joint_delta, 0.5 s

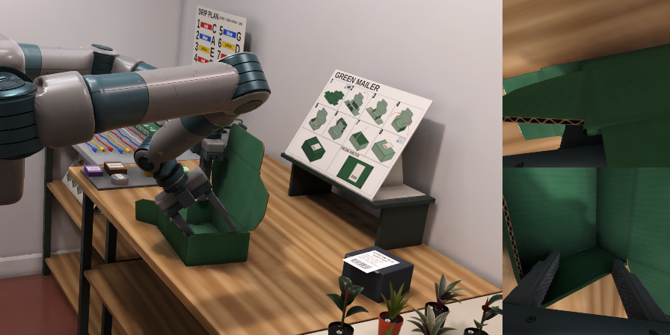R joints 100 -1 -128 111 -126 79 -129, 592 1 64, 61 -19 -77, 74 -24 64, 76. L joints 84 35 -93 88 87 -84 45, 652 216 84, -3 0 -100, -14 -99 0, 0. Torso joints 730. Base. Camera -157 -1354 721, 50 82 -29, 87 -49 11

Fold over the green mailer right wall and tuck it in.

R476495518440575497505497 L491492495482503500489501 T497 B500500500
